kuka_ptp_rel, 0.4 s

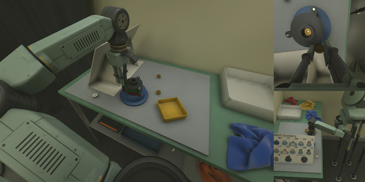R joints -88 112 71 106 63 101 82, 602 218 130, 0 0 -100, -96 27 0, 24. Torso joints 577. Base. Head 18 45. Camera 234 25 459, 67 22 -71, 31 -95 0

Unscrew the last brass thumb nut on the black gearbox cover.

PTP_REL {A1 -0.03, A2 0.06, A3 0.09, A4 0.14, A5 0.32, A6 -0.23, A7 -51.27}
GRIP(20.7)
